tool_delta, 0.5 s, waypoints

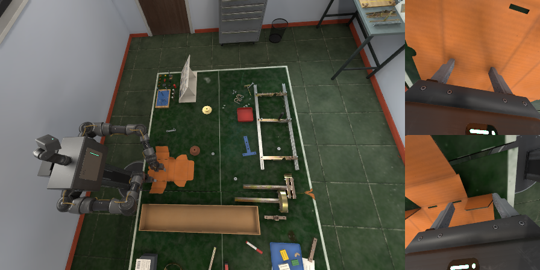R -645 1544 180, -1 100 0, -100 -1 3, 88. L -565 1567 278, 0 98 -17, 100 0 -3, 80. Base. Camera 1584, -10 93 37, 99 10 0

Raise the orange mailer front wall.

R500476475500500500496 L502500512500500500500 B500500500
